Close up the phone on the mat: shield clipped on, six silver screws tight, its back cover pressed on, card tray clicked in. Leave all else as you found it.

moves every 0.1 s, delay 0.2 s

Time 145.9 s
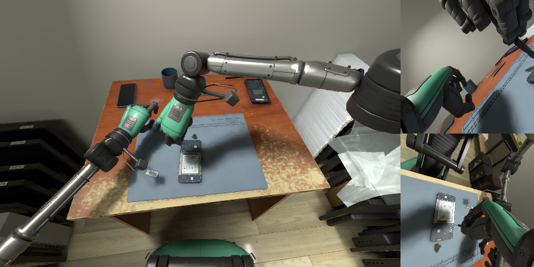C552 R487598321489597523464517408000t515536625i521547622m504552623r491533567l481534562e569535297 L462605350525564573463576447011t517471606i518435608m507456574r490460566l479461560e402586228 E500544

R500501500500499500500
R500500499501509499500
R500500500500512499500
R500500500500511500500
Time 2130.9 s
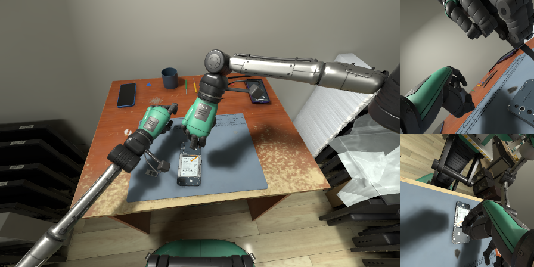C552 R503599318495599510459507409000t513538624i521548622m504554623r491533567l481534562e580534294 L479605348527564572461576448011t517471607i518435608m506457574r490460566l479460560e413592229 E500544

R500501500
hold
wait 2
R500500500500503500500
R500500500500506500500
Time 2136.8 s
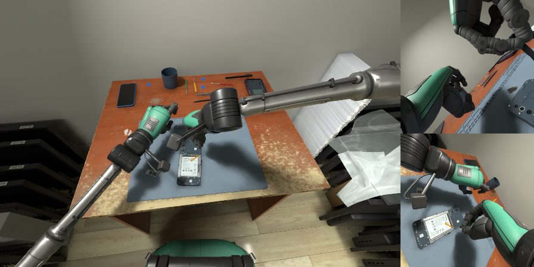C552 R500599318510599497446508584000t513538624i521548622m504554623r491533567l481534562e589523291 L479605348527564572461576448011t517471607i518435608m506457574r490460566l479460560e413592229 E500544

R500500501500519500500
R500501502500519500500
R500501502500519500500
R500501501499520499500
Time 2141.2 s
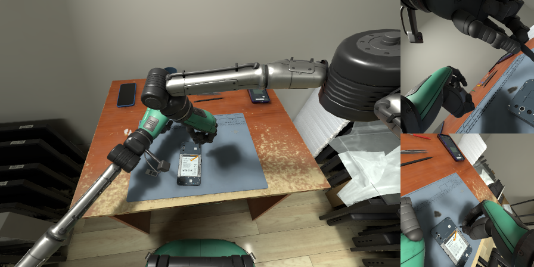C552 R501599321494599489595509531000t513538624i521548622m504554623r491533567l481534562e559530298 L479604348527564572461576448011t517471607i518435608m506457574r490460566l479460560e413592229 E500544

hold
hold
hold
hold
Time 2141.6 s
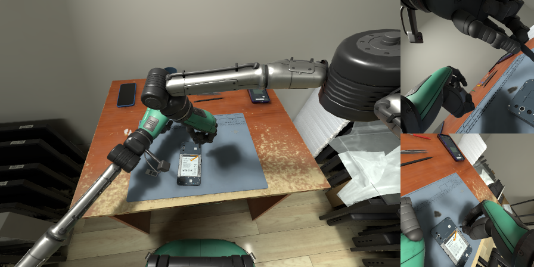C552 R501599321494599489595509531000t513538624i521548622m504554623r491533567l481534562e559530298 L479604348527564572461576448011t517471607i518435608m506457574r490460566l479460560e413592229 E500544

hold
hold
hold
hold
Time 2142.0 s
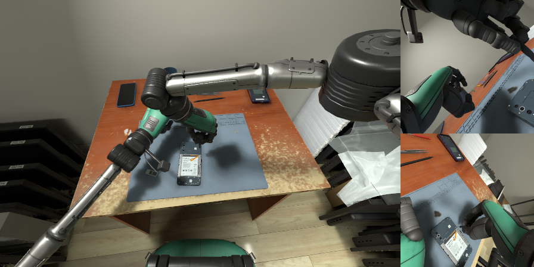C552 R501599321494599489595509531000t513538624i521548622m504554623r491533567l481534562e559530298 L479604348527564572461576448011t517471607i518435608m506457574r490460566l479460560e413592229 E500544

hold
hold
hold
hold
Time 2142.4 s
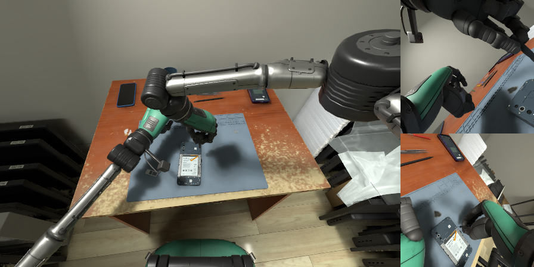C552 R501599321494599489595509531000t513538624i521548622m504554623r491533567l481534562e559530298 L479604348527564572461576448011t517471607i518435608m506457574r490460566l479460560e413592229 E500544

hold
hold
R501499500500500500500
R501498500
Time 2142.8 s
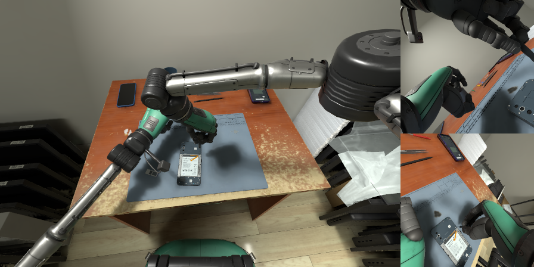C552 R501599321494599489595509531000t513538624i521548622m504554623r491533567l481534562e559530298 L479604348527564572461576448011t517471607i518435608m506457574r490460566l479460560e413592229 E500544

R500497500500497500500
R499497500500492500500
R498498500501481500500
R498499500501469501500e511488499
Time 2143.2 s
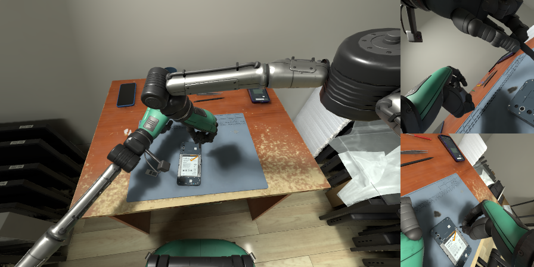C553 R501598321495599488592509538000t513538624i521548622m504554623r491533567l481534562e559529298 L479604348527564572461576448011t517471607i518435608m506457574r490460566l479460560e413592229 E500544

R498499499501456501500
R497499498501447501500
R497500496501442500500e530483495
R498499496501441500500e534482493
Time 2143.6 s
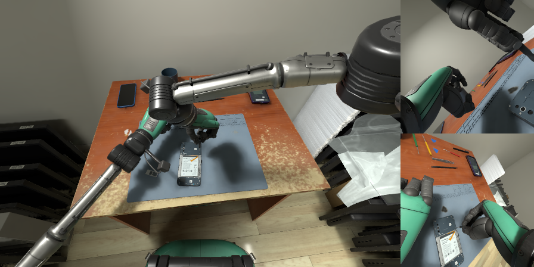C552 R501599321500599488560510579000t513538624i521548622m504554623r491533567l481534562e566525298 L479605348527564572461576448011t517471607i518435608m506457574r490460566l479460560e413592229 E500544

R498499495501441500500e538485490
R499500495500441501500e540490487
R500498496500441501500e541491484
R502500495500442501500e538492483
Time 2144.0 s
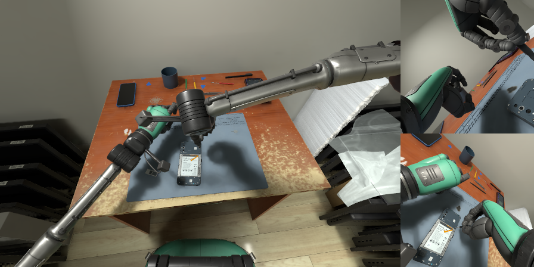C553 R500598319510599493473510596000t513538624i521548622m504554623r491533567l481534562e580518294 L479604348527564572461576448011t517471607i518435608m506457574r490460566l479460560e413592229 E500544

R502499496501446501500e530493485
R502500497500451501500e517485489
R502500499500455501500
R503498501500460501500
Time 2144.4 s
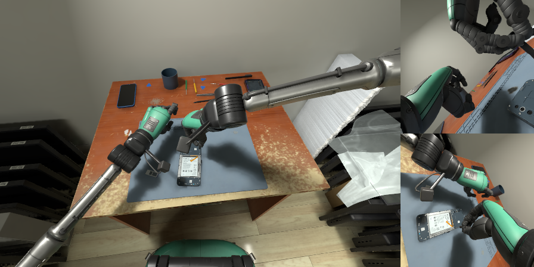C552 R500599317512599500420509559000t513538624i521548622m504554623r491533567l481534562e591515289 L479605348527564572461576448011t517471607i518435608m506457574r490460566l479460560e413593229 E500544

R502499501500463502500
R502500500500462501500e511529499
R503500500500458501500e510548500
R505500500500455500500e504553501
